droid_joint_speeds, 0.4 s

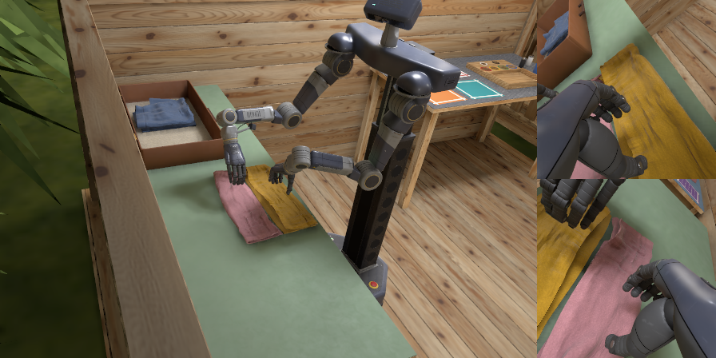R joints 6 45 -9 51 43 -90 -81, 571 -110 97, -1 0 -100, 11 99 0, 62, tips 15 8 124, 21 85 125, 4 85 125, -13 86 122, -27 87 109. L joints -10 22 -3 84 38 -97 -72, 431 19 97, 0 0 -100, 5 100 0, 62, tips 15 -8 124, 21 -85 125, 4 -85 125, -13 -86 122, -27 -87 110. Torso joints 664. Base. Camera 1274 1238 1165, -44 -69 -58, -87 48 9

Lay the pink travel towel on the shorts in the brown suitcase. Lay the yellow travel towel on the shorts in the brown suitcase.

[-0.19, 0.02, -0.02, -0.15, 0.00, 0.22, 0.07, 0.35, 0.000, 0.000, 0.000, 0.000, 0.000, 0.000, 0.000, 0.000, 0.000, 0.000, 0.000, 0.000, 0.000, 0.000, 0.000, -0.14, -0.03, -0.06, -0.07, -0.03, 0.20, 0.11, 0.35, 0.000, 0.000, 0.000, 0.000, 0.000, 0.000, 0.000, 0.000, 0.000, 0.000, 0.000, 0.000, 0.000, 0.000, 0.000, 0.000, 0.000, 0.000, 0.000]
